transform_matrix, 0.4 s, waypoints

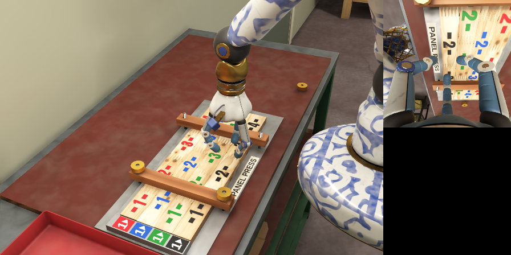R 380 109 101, 0 1 -100, 86 -51 -1, 44, tips 0 -30 146, 26 15 146, -26 15 146. Base. Camera 89 854 722, 38 -72 -58, -90 -44 -3
matrix: 0.514 0.858 -0.002 0.380 0.858 -0.514 0.011 0.109 0.008 -0.007 -1.000 0.101; gripper: 0.044; thumb: 0.000 -0.030 0.146; index: 0.026 0.015 0.146; middle: -0.026 0.015 0.146
base: 0.000 0.000 0.000

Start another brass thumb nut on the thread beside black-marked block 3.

matrix: 0.061 0.998 0.004 0.424 0.998 -0.061 0.002 -0.040 0.002 0.004 -1.000 0.097; thumb: 0.000 -0.031 0.146; index: 0.026 0.014 0.146; middle: -0.025 0.015 0.146
